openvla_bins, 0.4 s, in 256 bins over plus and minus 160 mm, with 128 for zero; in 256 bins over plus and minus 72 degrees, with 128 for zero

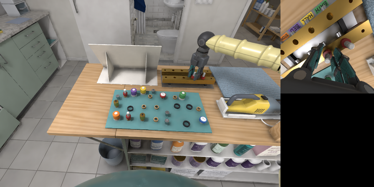R 348 -118 879, 1 70 72, 60 57 -56, 34. Base. Camera 627, 0 -70 -72

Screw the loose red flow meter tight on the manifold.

128 128 128 128 138 138 0 128 128 128
